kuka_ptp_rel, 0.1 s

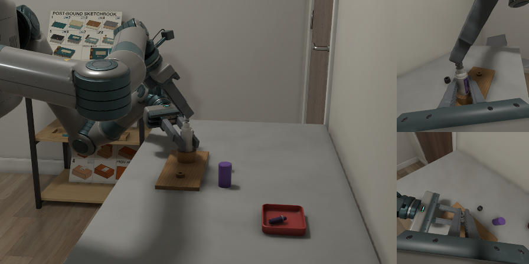R joints 83 27 -79 123 -123 83 63, 598 5 931, 50 30 -81, 52 -85 0, 10. L joints 19 15 -20 119 54 -64 158, 604 -6 844, 49 -80 -34, -86 -52 0, 30. Torso joints 612. Base. Camera 677 -1363 1312, -3 95 -31, 100 4 0

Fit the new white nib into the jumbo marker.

R: PTP_REL {A1 -0.33, A2 -0.04, A3 -0.19, A4 -0.03, A5 -0.44, A6 -0.12, A7 0.03}
R: GRIP(0.0)
L: GRIP(0.0)
